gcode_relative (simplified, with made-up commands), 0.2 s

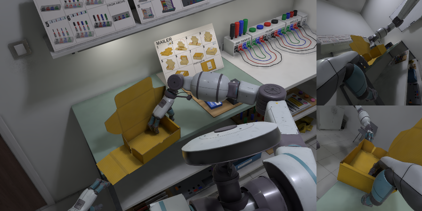R 782 29 832, 2 3 -100, -30 95 2, 71, tips 21 12 153, 29 103 155, 5 103 154. L 527 412 765, 50 -47 -73, -50 52 -69, 80, tips 22 -11 154, 28 -119 153, 6 -105 154. Base. Camera -268 260 1879, 75 -16 -64, -29 -95 -11

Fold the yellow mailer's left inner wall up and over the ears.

T1 G91 G1 X0.0 Y0.0 Z0.0 A0.0 B0.0 C0.0 S74.1
T1 M100 (middle) 0.3 1.5 -0.1
T2 G91 G1 X0.0 Y-0.4 Z-1.7 A-0.1 B-0.3 C0.0 S62.7
T2 M100 (index) 1.1 7.4 -1.0
M100 (base) 1.0 -0.2 -0.1
